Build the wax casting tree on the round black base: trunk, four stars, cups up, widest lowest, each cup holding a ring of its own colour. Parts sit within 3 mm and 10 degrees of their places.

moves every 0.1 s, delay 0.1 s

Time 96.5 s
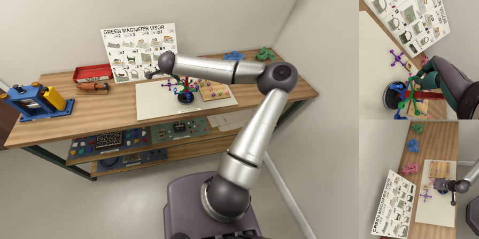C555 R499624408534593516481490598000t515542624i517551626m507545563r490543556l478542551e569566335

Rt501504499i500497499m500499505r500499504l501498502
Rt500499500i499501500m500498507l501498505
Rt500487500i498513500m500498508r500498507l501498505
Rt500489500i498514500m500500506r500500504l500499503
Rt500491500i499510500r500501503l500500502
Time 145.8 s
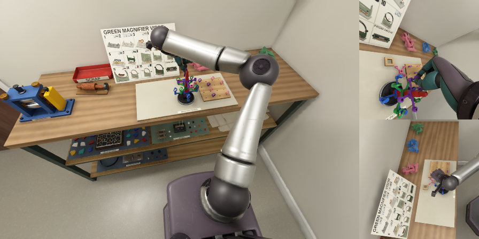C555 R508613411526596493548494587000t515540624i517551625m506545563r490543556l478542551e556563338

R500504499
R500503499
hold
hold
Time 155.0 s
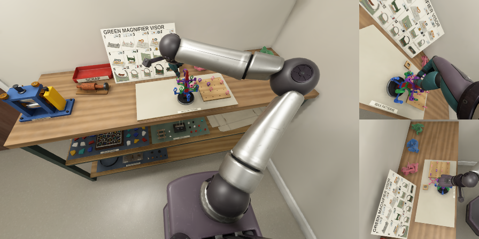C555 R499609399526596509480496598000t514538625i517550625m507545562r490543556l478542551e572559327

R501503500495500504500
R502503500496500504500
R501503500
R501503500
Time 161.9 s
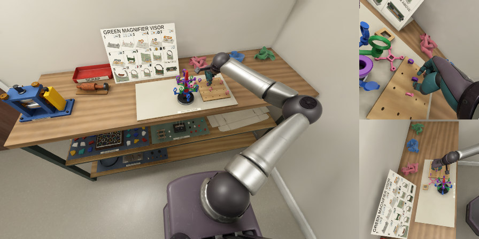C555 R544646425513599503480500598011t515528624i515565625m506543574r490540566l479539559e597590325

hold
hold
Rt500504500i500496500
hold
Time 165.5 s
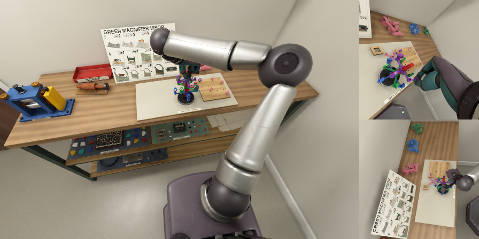C555 R512609389513599492575495566000t515538625i517550625m506546563r490543556l478542551e558548323

hold
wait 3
R502500499
hold
hold
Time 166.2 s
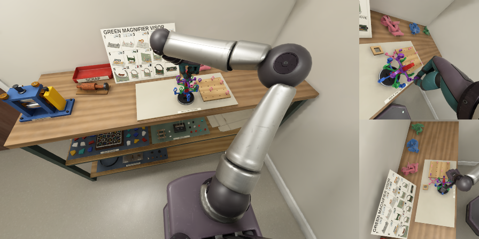C555 R512609390513599492575496566000t515538625i517550625m506546563r490543556l478542551e559548323

hold
R501499499
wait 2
R502501500500500502500
R503503501500500504500
R504505501500500506500
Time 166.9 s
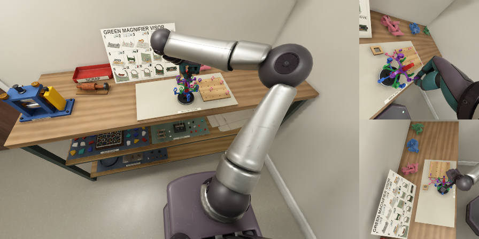C555 R512609390512599492575497566000t515538625i517550625m506546563r490543556l478542551e560548323

R504505501500500507500
R503504500
R502503500
R500503499
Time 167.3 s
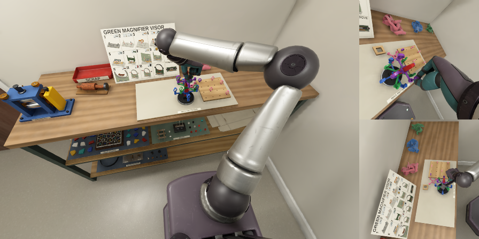C555 R513611390506599492575501566000t515538625i517550625m506546563r490543556l478542551e562549322

R500503499
R500503499
R501503499
R501504499
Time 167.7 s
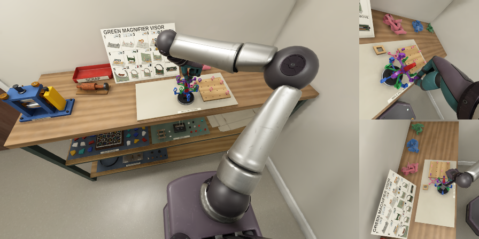C555 R513612390506599492575501566000t515538625i517550625m506546563r490543556l478542551e562549323

R500504499
R500504499
R499503498
hold
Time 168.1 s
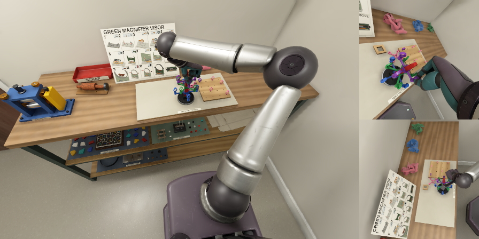C555 R513614390506599492575501566000t515538625i517550625m506546563r490543556l478542551e562550323

hold
hold
Rt502509497i501494498
Rt500503499i500498499
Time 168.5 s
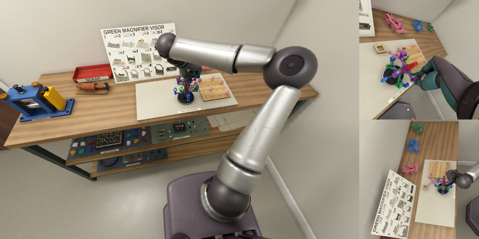C555 R512614390506599492575501566000t515538625i517550625m506546563r490543556l478542551e562550323

Rt500499500i500501500
Rt500497500i499503501
Rt500496500i499506501
Rt501488499i498519500m500499505r500499502l500499504
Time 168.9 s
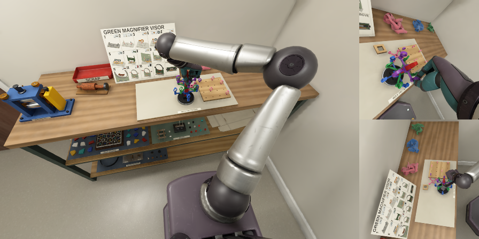C555 R512614390506599492575501566000t515535625i517552626m506546563r490543556l478542551e562550323

Rt500491500i498516500m500498507r500498506l500499503
Rt500497500i499511499m500497505r500499505l501498505
Ri500503500m500500502l500500503
Ri500499500m500500502r500500502l500501503
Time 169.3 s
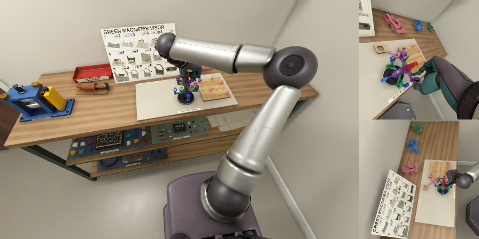C555 R512614390506599492575501566012t515528625i515567626m506543569r490541562l478540556e562550323

R501498499r500500502l500500503
R501489500m500500502r500500502l500500502
R501481500501499500500m500500502r500500502e501497496
R504477500501495501500m500500502l501499501
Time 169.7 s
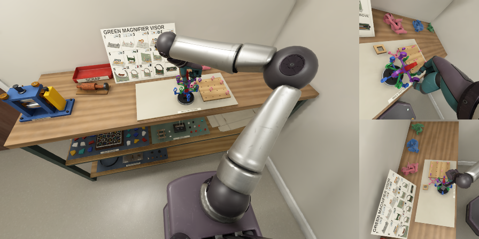C555 R513612390506600492575501566011t515528625i515566626m506543571r490541564l478540558e562549322

R509479501501490501500m500500502l501499501
R516484503501485501500m500500502r500499501
R519489506501481502500
R521498514501478502500r500499501e531508488
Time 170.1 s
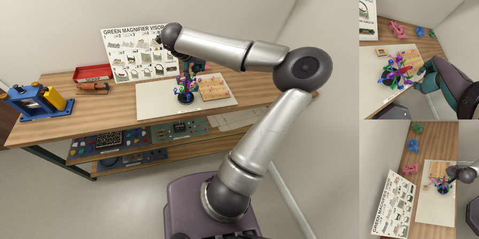C555 R516606392505600494564501577011t515528625i515566626m506543573r490541565l479539559e568547317

R521506524501477502500e531516497
R518513530501477502500e529522505
R515516532501477502500e526524507
R513518533502477502500e525527510
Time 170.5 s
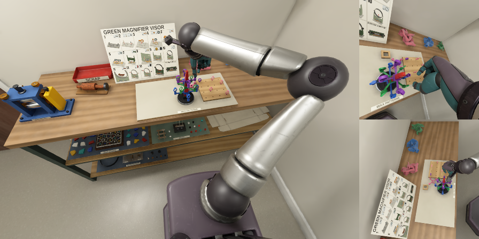C555 R522609401504600495541502591011t515528625i515566626m506543574r490540566l479539559e577554317

R512520536502477503500
R513523540502477503500
R513526542501477502500
R513527544502477502500e515542522
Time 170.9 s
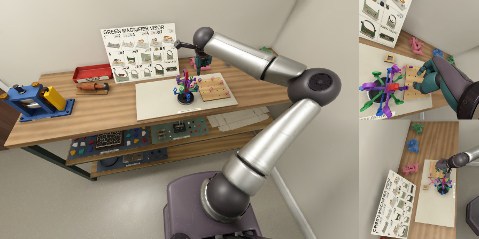C555 R527617414502600498514502599011t515528625i515565626m506543574r490540566l479539559e584564322

R513528545502477502500e512545523
R512530542502478503500e510547523
R511532537502479502500e507544520
R508534527501485501500e504537516
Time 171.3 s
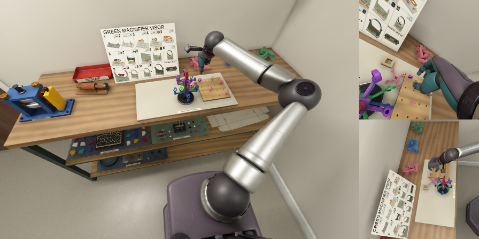C555 R531627429500600499488501599011t515528625i515565626m506543574r490540566l479539559e588579329

R505534519501491501500e501528513
R502532510e501520508
R501527504e502515505
R501517500
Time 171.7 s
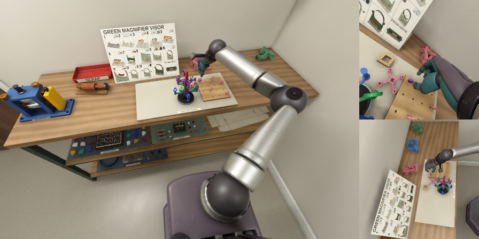C555 R532638434499600500480500598011t515528625i515565626m506543574r490540566l479539559e588588333

hold
R500501499
hold
hold
hold
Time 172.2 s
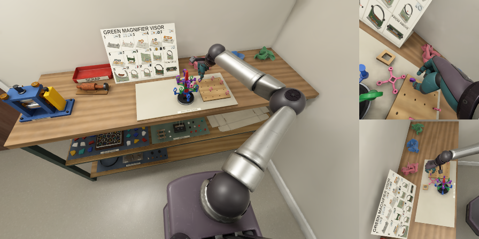C555 R532640434499600500480500598011t515528625i515565626m506543574r490540566l479539559e589589333

hold
R499499499
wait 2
R499506499
R499513498
R499519498
R499518498500499499500
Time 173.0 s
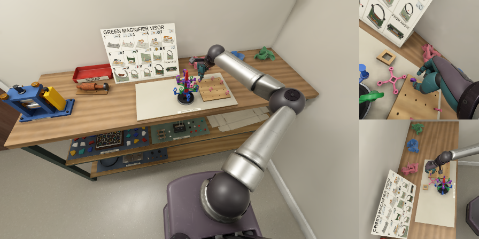C555 R532643434499600500480500598011t515528625i515565626m506543574r490540566l479539559e589590333

R500513499
hold
hold
Rt500506500i501494500
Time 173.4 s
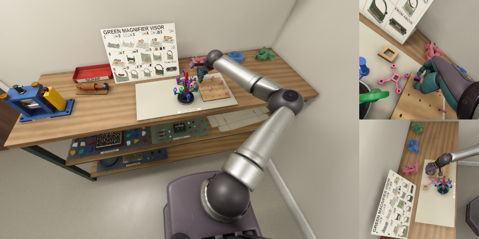C555 R532647434500600500480500598011t515528625i515565626m506543574r490540566l479539559e589591333

hold
Rt500506500i501493500
Rt499505500i500494500
Rt499505500i500494500
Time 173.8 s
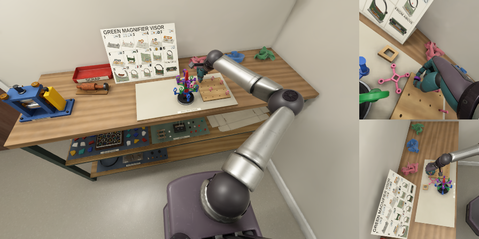C555 R532647434500600500480500598001t515535625i516559626m506543574r490540566l479539559e589591333

Rt500506500i501493500
R500497499t501506499
R500490499i501495499e500500500
R499481497t501508497i501492497m500500498r500500498l500500499
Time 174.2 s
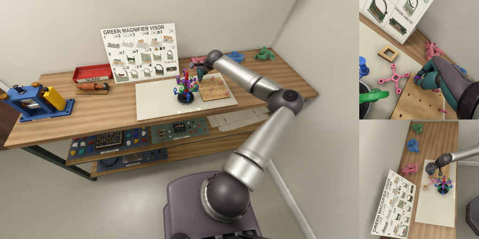C555 R532647434500600500480500598000t515539625i517553626m506543574r490540566l479539559e589591333

R497470490t501511496i501490496m500500497r500500497l501500497
R494462482501500500500i501491497m500500497r500500497
R491455474i502491497m500500497r500500497l501501497e505475484
R488451470502500500500m500500497r500500497e505473482
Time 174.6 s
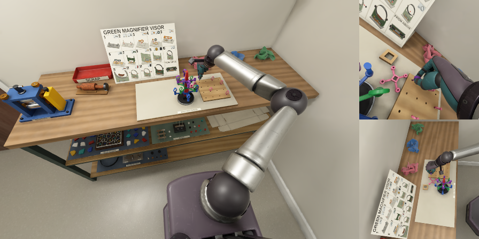C555 R531637431500600501480500598000t515541624i516552626m506543571r490540563l479539557e590584330

R488449468m500500497r500500497l500500498e504473481
R488448467502500500500m500500497r500500497l500500498e502471480
R487450465t501509497m500500497l500500498e502471478
R486452463501500500500m500500497r500501497l500501498e501472478
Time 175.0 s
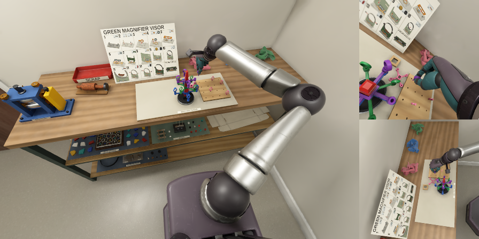C555 R527620420500600503480497598000t515540624i518551626m506543567r490540559l479540554e591574323

R485462459501500500500m500500497l500501498e502474476
R485473459502500500500m500501498e504479476
R487489465r500501499l500501499e505486481
R491500476m500502499l500501499
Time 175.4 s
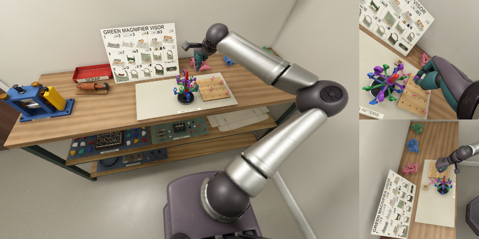C555 R522608407500600505480495598000t515540624i518551626m506544563r490541557l478541552e593566315

R496505487r500501499
Rr499502499
hold
hold
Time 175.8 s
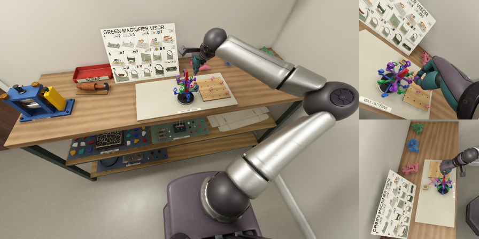C555 R520609403500600505480495598000t515540624i518551626m506545563r490543556l478542551e593566313

hold
R500501499
R500504498500500499500
R500506498500500498500
R500506497
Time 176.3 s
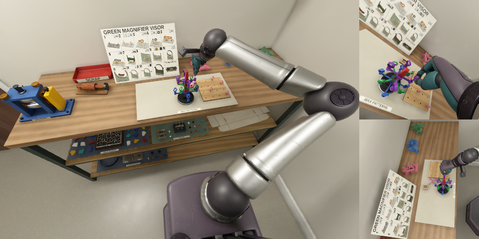C555 R520610403501600505480495598000t515540624i518551626m506545563r490543556l478542551e593566313

R500505498500500498500
R500504498
R500503499
R500503499
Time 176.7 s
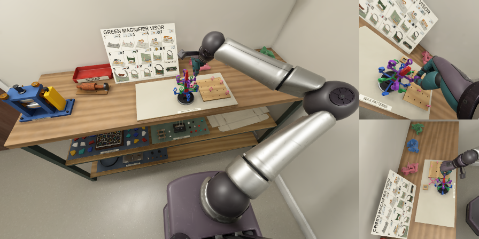C555 R520612402503600505480496598000t515540624i518551626m506545563r490543556l478542551e593565314

R500503499t502509497
R500504499
R500504499t501509497
R500503499
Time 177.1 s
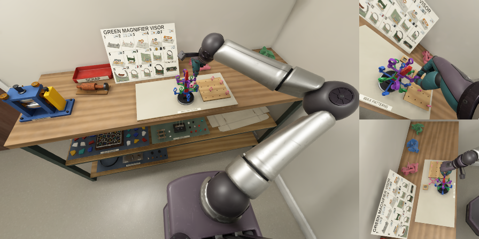C555 R520613402503600505480496598000t515540624i518551626m506545563r490543556l478542551e593566314

R500503500
R500502500
hold
hold
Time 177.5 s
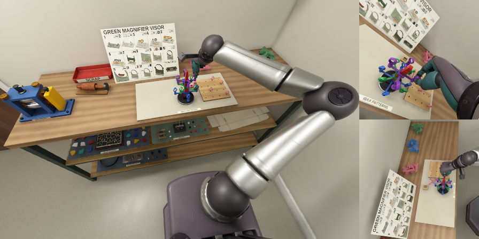C555 R520614403503600505480496598000t515540624i518551626m506545563r490543556l478542551e593566314

hold
hold
hold
hold
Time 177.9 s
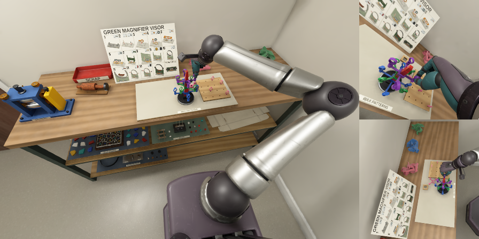C555 R520614403503600505480496598000t515540624i518551626m506545563r490543556l478542551e593566314

hold
hold
hold
hold
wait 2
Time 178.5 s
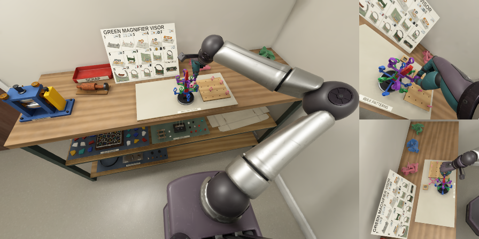C555 R520614403503600505480496598000t515540624i518551626m506545563r490543556l478542551e593566314

hold
R499499500
Rt501507498i500493498
Rt500502499i500498499
R500500499t500499500i500501500
Rt500497500i500503500
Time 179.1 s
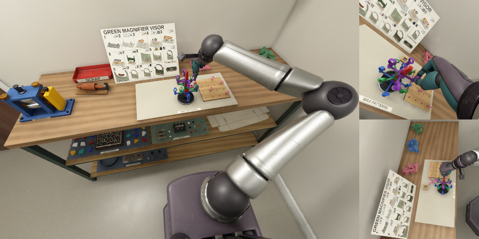C555 R520614403503600505480496598000t514539624i517552626m506545563r490543556l478542551e593566314

Rt500495500i500505500
Rt500487500i498515501m500499505r500498504l501498503
Rt500491500i498511500m500498507r500499504l500499503
Rm500497506r500498507l501498505
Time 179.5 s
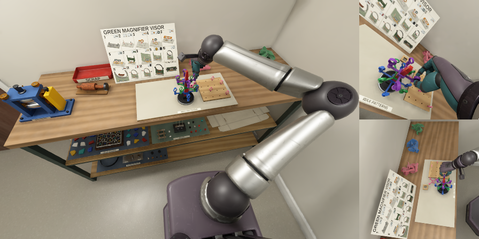C555 R520614403503600505480496598010t514529624i516564626m506544567r490541559l478541553e593566314

Rm500500505r500500504l500499503
Rm500500505r500500503
R500497499m500501503r500500502l500500502
R500489499m500500502r500500502e499500501
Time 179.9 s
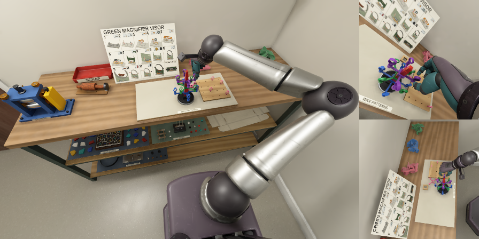C555 R520614403503600505480496598011t514528624i515565626m507543573r490541563l478540557e593566314

R500478500500500501500r500500502e498498500
R500467506499500505500l501500502e497501504
R501463515497501509500r500499501e497505509
R502471527496501515500r500499501e498516518
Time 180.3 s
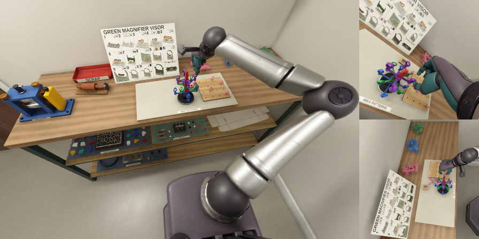C555 R520605405498600504480496598011t514528624i515565626m507543574r490541565l479539559e592566315

R502485535494501519500t501497500i500503500e499526524
R503506539494501522500e503538527
R503524538494502523500e505544526
R503543532495502521500t500499500e509550522
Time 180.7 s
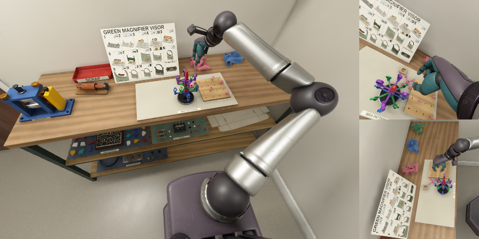C555 R520604417475597497482499598015t515525624i515568626m507543574r490540566l479540559e593577323

R502556525496501517500e510552517
R501565517497501511500e510547511
R500567511e508541507
R499566505e507533503
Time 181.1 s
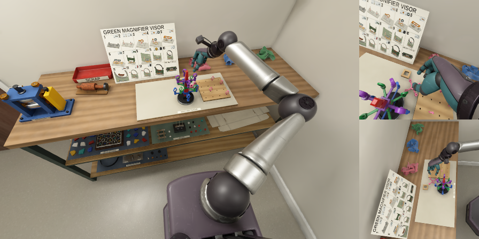C555 R520625425460591493484500599016t515525624i515568626m507543574r490540566l479540559e596593328

R499561502e506529501
R499548500e504523501
R500534499
R500518499
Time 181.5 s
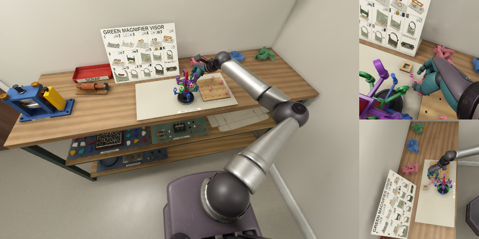C555 R520643425460591493484500599016t515525624i515568626m507543574r490540566l479540559e597601328

hold
hold
hold
R500506499
R500514499
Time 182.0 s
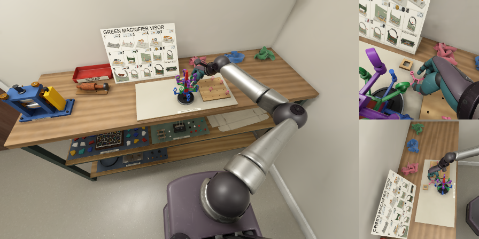C555 R520645425460591493484500599016t515525624i515568626m507543574r490540566l479540559e597602329

R500519499
R499518499
R499512499
hold
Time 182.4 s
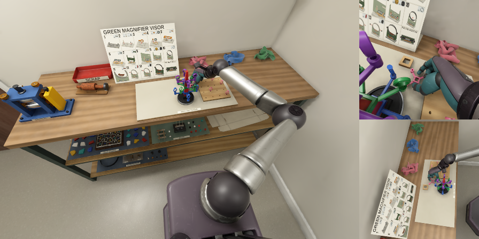C555 R520651425460591493484500599016t515525624i515568626m507543574r490540566l479540559e598605329

hold
Rt500505500i500494500
hold
Rt500505500i500494500
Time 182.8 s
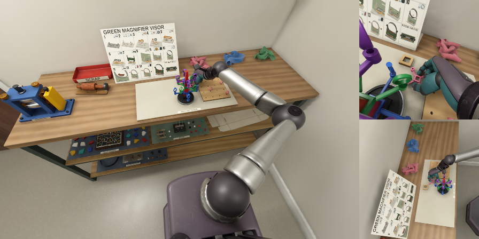C555 R520652425460591493484500599012t515527624i515565626m507543574r490540566l479540559e598605329

R500500499t499504500i500494500
Rt500504500i501494500
Rt500503499i501495498
Rt501508497i502490496m500500498r500500498l500500498
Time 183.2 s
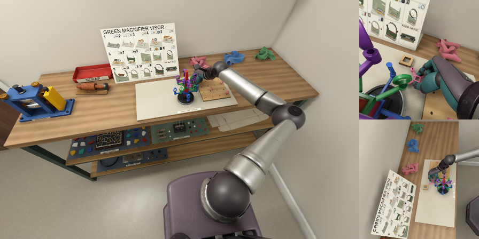C555 R520652426460591493484500599007t515530625i516561627m507543574r490540566l479540559e598605329

Rt501514496i502486495m500500497r500500497
R500498499t501515495m500500497r500500497l501500497
R500489499t500510497i501492497m500500497r500500497e500500500
R500477499t500508498i501493498m500500497r500500497l501501498
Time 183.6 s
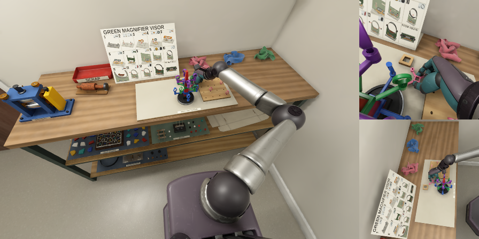C555 R520652425460591493484500599006t516531624i516560626m507544571r490540563l479540557e598605329

R499459498t500505499i500494498m500500497r500500497l500500498
R499447498m500500497r500500497l500500498e496475499
R499445497i501494498m500500497r500501498l500500498e495476500
R499451497l500501498
